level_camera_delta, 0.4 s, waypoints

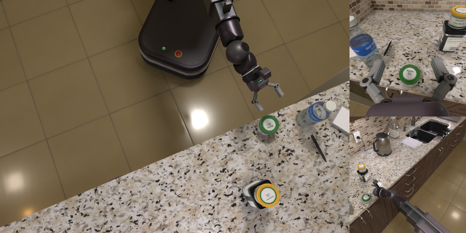R 307 919 247, 57 22 -79, -81 0 -58, 70. Camera 2020, 0 98 22, 100 0 0

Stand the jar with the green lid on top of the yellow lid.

R499595499499500500500
